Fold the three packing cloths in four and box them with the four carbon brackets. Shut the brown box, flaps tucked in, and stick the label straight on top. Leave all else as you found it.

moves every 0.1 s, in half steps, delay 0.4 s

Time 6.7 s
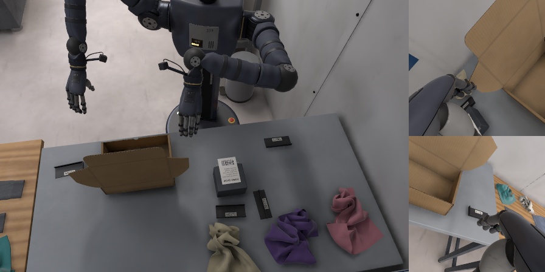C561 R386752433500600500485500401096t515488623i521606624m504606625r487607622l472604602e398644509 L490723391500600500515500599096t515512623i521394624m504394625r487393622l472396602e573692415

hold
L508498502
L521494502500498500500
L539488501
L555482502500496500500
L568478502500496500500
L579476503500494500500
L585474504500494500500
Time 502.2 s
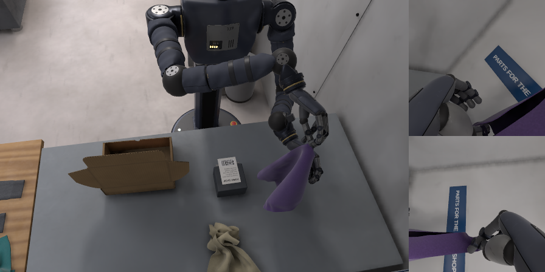C561 R574676346483565426588476459000t510564616i521544623m504572627r487568622l472583610e485675395 L590727338483517403402500517035t515478624i521428625m504428625r487427621l472426609e599758454

hold
hold
hold
hold
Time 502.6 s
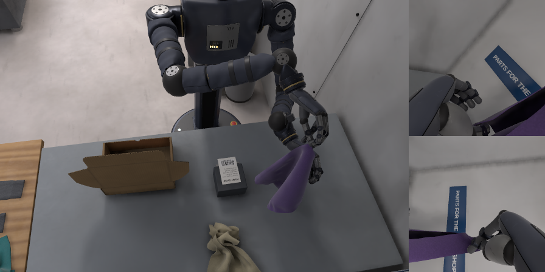C561 R574676346483565426588476459000t510564616i521544623m504572627r487568622l472583610e485675395 L590727338483517403402500517035t515478624i521428625m504428625r487427621l472426609e599758454

hold
hold
hold
hold
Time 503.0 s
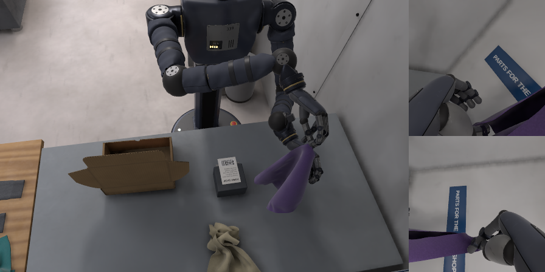C561 R574676346483565426588476459000t510564616i521544623m504572627r487568622l472583610e485675395 L590727338483517403402500517035t515478624i521428625m504428625r487427621l472426609e599758454

hold
hold
hold
hold
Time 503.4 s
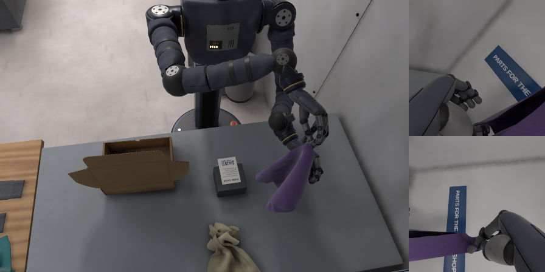C561 R574676346483565426588476459000t510564616i521544623m504572627r487568622l472583610e485675395 L590727338483517403402500517035t515478624i521428625m504428625r487427621l472426609e599758454

hold
hold
hold
hold
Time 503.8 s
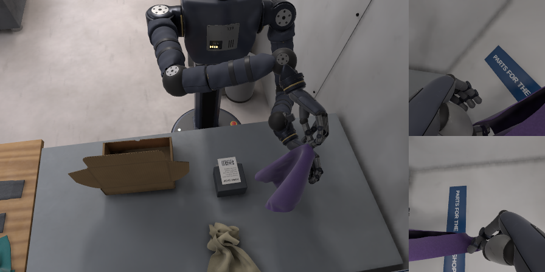C561 R574676346483565426588476459000t510564616i521544623m504572627r487568622l472583610e485675395 L590727338483517403402500517035t515478624i521428625m504428625r487427621l472426609e599758454

hold
hold
hold
hold
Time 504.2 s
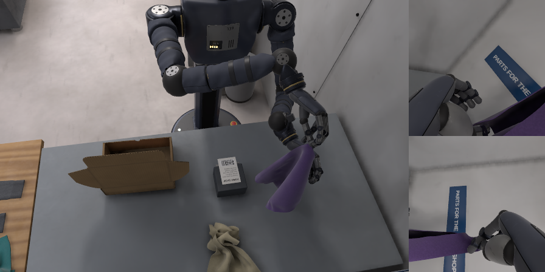C561 R574676346483565426588476459000t510564616i521544623m504572627r487568622l472583610e485675395 L590727338483517403402500517035t515478624i521428625m504428625r487427621l472426609e599758454

hold
hold
hold
hold
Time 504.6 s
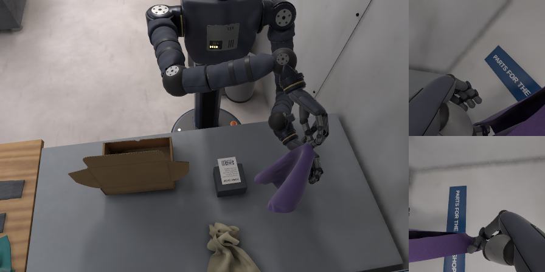C561 R574676346483565426588476459000t510564616i521544623m504572627r487568622l472583610e485675395 L590727338483517403402500517035t515478624i521428625m504428625r487427621l472426609e599758454

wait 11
L497500501t500496500i500504500m500505500r500505500l500505500
L496500500
L496500500t500496500m500505500r500505500l500505500
L496500500t500496500i500504500m500505500r500505500l500505500
L496500500m500505500r500505500l500505500
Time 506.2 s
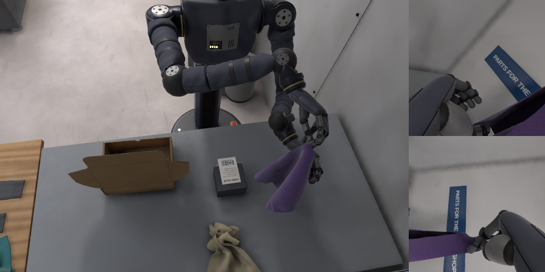C561 R574676346483565426588476459000t510564616i521544623m504572627r487568622l472583610e485675395 L590727338483517403402500517035t515478624i521428625m504428625r487428621l472426609e599758454

L496500500t500496500i500504500m500505500r500505500l500505500
L495500502t500496500i500504500m500505500r500505500l500505500
Lt500496500i500504500m500505500r500505500l500505500
L496500500t500496500i500504500m500505500r500505500l500505500
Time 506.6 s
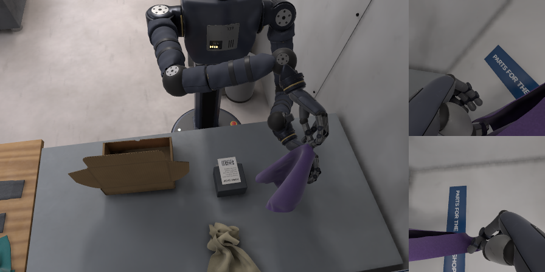C561 R574676346483565426588476459000t510564616i521544623m504572627r487568622l472583610e485675395 L589727338483517403402500517024t515473624i521434625m504435625r487434622l472433609e598759454

L496500500t500496500i500504500m500505500r500505500l500505500
L496498500t499496500i500504500m500506500r500505500l500505500
Lt499496500i500504500m500506500r500505500l500505500
L497500501t500496500i500504500m500506500r500505500l501505500
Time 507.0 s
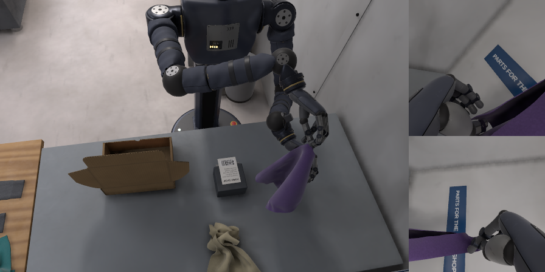C561 R574676346483565426588476459000t510564616i521544623m504572627r487568622l472583610e485675395 L589728338483517403402500517015t515469624i521438625m504440626r487440622l472438609e597759454

Lt500495500i500504500m500506499r500505500l501505500
Lt500495500i500504500r500505500l500505500
Lt500495500i500505500r500504500
Lt500494500i500505500l500502500
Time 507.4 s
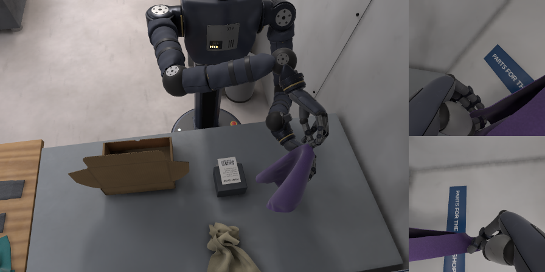C561 R574676346483565426588476459000t510564616i521544623m504572627r487568622l472583610e485675395 L588727338483517403402500517003t515464624i521443625m504448626r487447622l472445609e597759454

Lt500493499i500506499
Lt500491497m501504498
Lt502478491i499513495m501508497
Lt503466484i498518492m501511495
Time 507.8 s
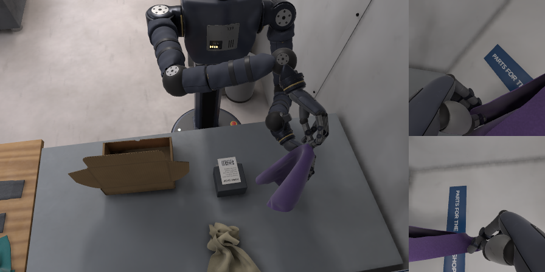C561 R574676346483565426588476459000t510564616i521544623m504572627r487568622l472583610e485675395 L588728338483517403402500517000t515461625i521446626m503450626r487452622l472451609e597759454

Lt504462480i498521490m501512494
Lt504463481
Li496521490
hold
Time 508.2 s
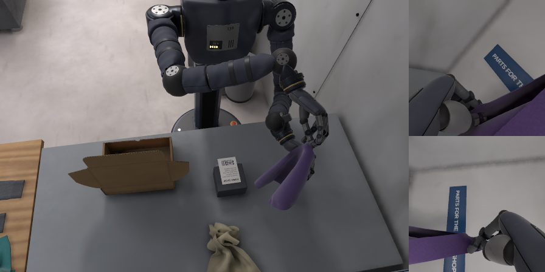C561 R574676346483565426588476459000t510564616i521544623m504572627r487568622l472583610e485675395 L588728338483517403402500517000t515461626i521448626m504451626r487453622l472451609e597759454

hold
hold
hold
hold
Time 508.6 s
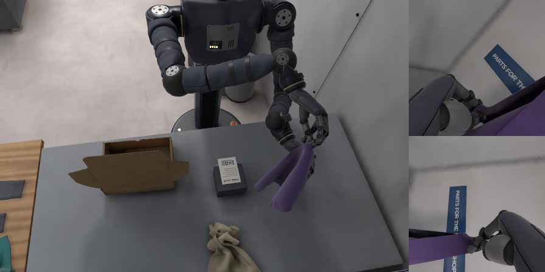C561 R574676346483565426588476459000t510564616i521544623m504572627r487568622l472583610e485675395 L588728338483517403402500517000t517458625i522447626m507453626r487453622l472451609e597759454

hold
hold
hold
hold
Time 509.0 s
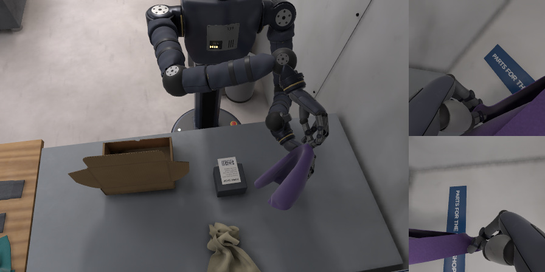C561 R574676346483565426588476459000t510564616i521544623m504572627r487568622l472583610e485675395 L588728338483517403402500517000t517459625i523447626m507453626r487453622l472451609e597759454

hold
hold
hold
hold
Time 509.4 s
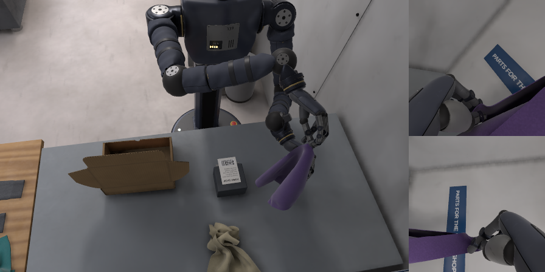C561 R574676346483565426588476459000t510564616i521544623m504572627r487568622l472583610e485675395 L588728338483517403402500517000t517459625i523447626m507453626r487453622l472451609e597759454

hold
hold
hold
hold
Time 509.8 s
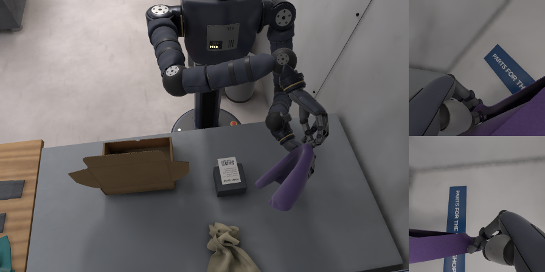C561 R574676346483565426588476459000t510564616i521544623m504572627r487568622l472583610e485675395 L588728338483517403402500517000t517459625i523447626m507453626r487453622l472451609e597759454

hold
hold
hold
hold
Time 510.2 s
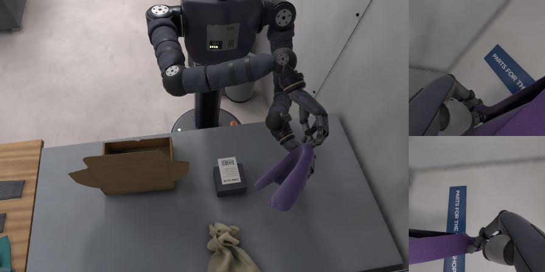C561 R574676346483565426588476459000t510564616i521544623m504572627r487568622l472583610e485675395 L588728338483517403402500517000t517459625i523447626m507453626r487453622l472451609e597759454

hold
hold
hold
hold
hold
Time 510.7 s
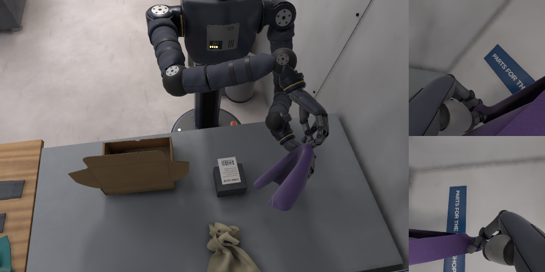C561 R574676346483565426588476459000t510564616i521544623m504572627r487568622l472583610e485675395 L588728338483517403402500517000t517459625i523447626m507453626r487453622l472451609e597759454

hold
R496500505500498500500 L503494499502502496500
R491502509500494500500 L507490499504504491500
R484504514502490501500 L513486500509506487500
R480504519503488499500 L515482501512508484500
R473504523503484499500 L520476501516510481500
R470506525503482499500 L522474500518510477500e552470485
R469508527504482502500 L522472500519512476500e554466484
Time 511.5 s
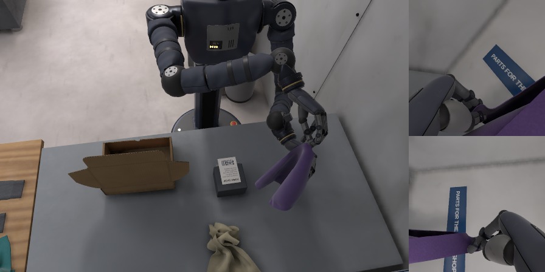C561 R574676347485565426589476460000t510564616i521544623m504572627r487568622l472583610e483675395 L588727338482519404402502519000t517459625i523447626m507453626r487453622l472451609e598758453

R471508528504482502500 L520472501519512476500e549464486
R473506527503484499500 L516474503514514476500e547466490
R474508525503486499500 L512474503511516477500
R478508523504488500500 L509478504507518477500
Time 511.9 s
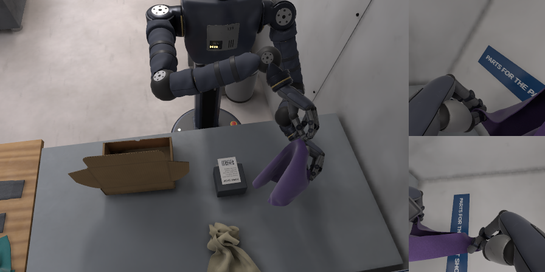C561 R569677351492566425592476469000t510564616i521544623m504572627r487568622l472583610e474678393 L592723338480530407404512525000t517459625i523447626m507453626r487453622l472451609e607754451

R483504521504488500500 L508480506502522477500
R487504518504490500500 L505484507502524477500
R487506518504490500500 L505482507502524477500
R486506520503490499500 L504480506500524478500
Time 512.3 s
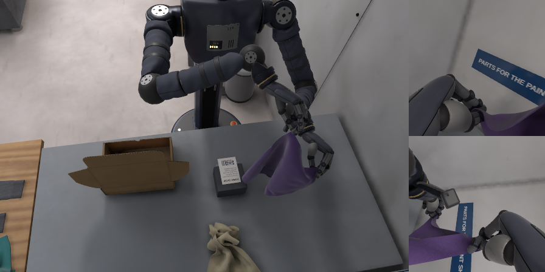C561 R563679357502568426595476481000t510564616i521544623m504572627r487568622l472583610e465681392 L596718339478546414411527537000t518459625i523447626m507453626r487453622l472451609e617747449

R483506521503490499500 L503480508500524478500
R483506521503490499500 L500482509502524479500
R483506521504490502500 L500482509502524479500
R485506522504490502500 L501480507502524479500
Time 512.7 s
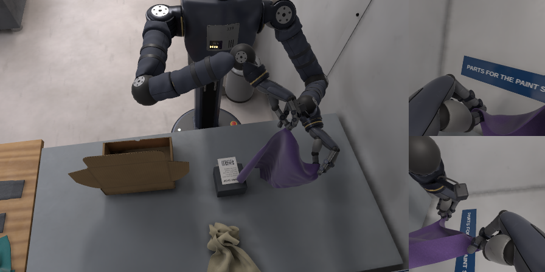C561 R560680361507569428596477487000t510564616i521544623m504572627r487568622l472583610e460683392 L597715340473551419422538550000t518459625i523447626m507453626r487453622l472451609e627741452

R485506522503490499500 L501480507501524476500e541448511
R485506522503490499500 L496482507501524476500e539448512
R485506522504490500500 L494482508502524479500
R485508522504492500500 L494482508502524479500
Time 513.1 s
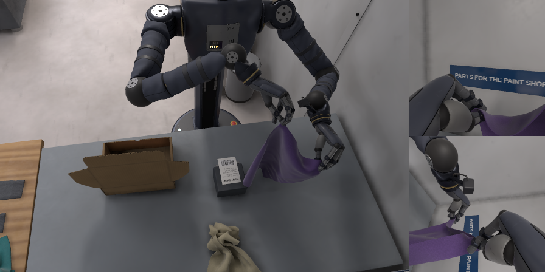C561 R557682365513571430597476494000t510564616i521544623m504572627r487568622l472583610e455685393 L597711342468557424440549562000t518459625i523447626m507453626r487453622l472451609e636733455

R488508521504492500500 L496484507500524478500
R489506522504494502500 L495484506500524478500
R489506522504494502500 L495484506499524479500
R489508522504494500500 L493484505499524479500
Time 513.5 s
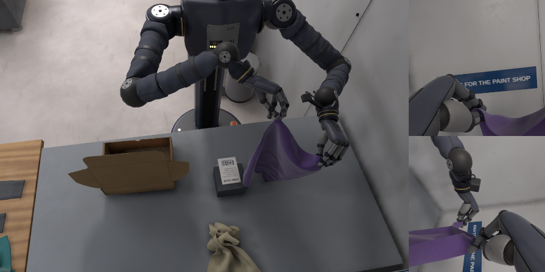C561 R554683371519572434597477502000t510564616i521544623m504572627r487568622l472583610e450687393 L596707343465564431463558573000t518459625i523447626m507453626r487453622l472451609e644723457

R489508522504494500500 L492486507501526480500
R489508522504494502500 L490484506501526480500
R491506522505492503500e483498503 L490484506500524478500
R491506522506492501500 L488486505500524478500
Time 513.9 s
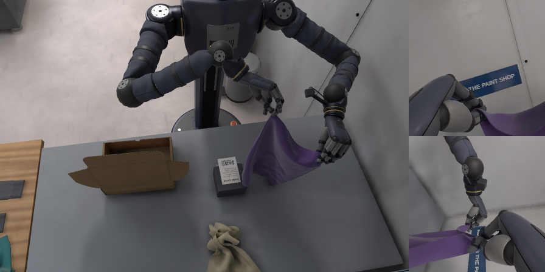C561 R552685375521574436597477506000t510564616i521544623m504572627r487568622l472583610e447689394 L595704345465569437484562577000t518459625i523447626m507453626r487453622l472451609e649713458

R491506522504494500500 L486486506499526479500
R490508520504494500500 L484486506499526479500
R493506519504494502500 L484488506500524478500
R493506519504494502500 L484490506500524478500
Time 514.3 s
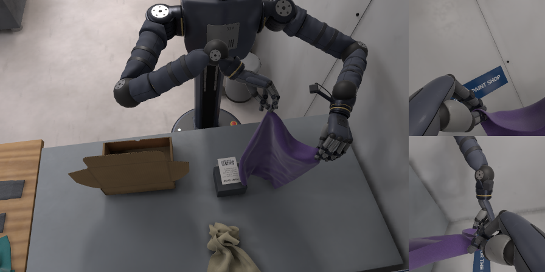C561 R550687380524576440597477510000t510564616i521544623m503572627r487568622l472583610e444689395 L593701346465575444510563577000t519459625i523447626m507453625r487453622l472451609e651705458

R492506521504494500500 L484488506499526479500
R493508523506492501500 L479486506499526479500
R492510525506492501500 L475488506498524477500
R492510525506494501500 L473490505498522477500
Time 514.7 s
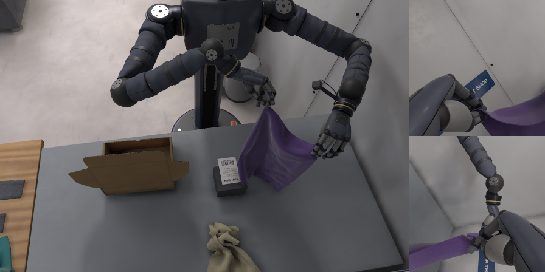C561 R548688385527578444596477514000t510564616i521544623m503572627r487568622l472583610e442690395 L590698348468580449534560573000t519459625i523447626m507453625r487453622l472451609e651700456

R493510528505494503500 L471490504498522477500
R494510530505492503500 L469490505498522477500
R497512530506492501500 L467490504496522476500
R496510527506492501500 L465492503496522476500
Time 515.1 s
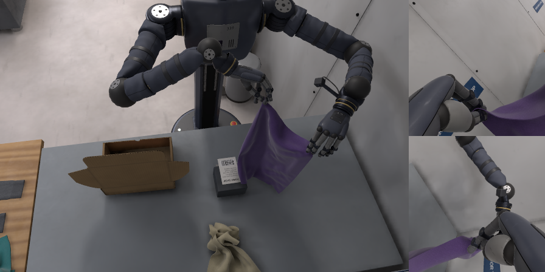C561 R547690389529580448596477518000t510564616i521544623m503572627r487568622l472583610e440692396 L586696349472584454555553564000t519458625i523447626m507453625r487453622l472451609e649698450

R494510526506492501500 L465492503498522477500
R496508522506494501500 L469494505497520479500
R497508521504494502500 L473494505498518481500
R498506517504496502500 L480494504498512486500
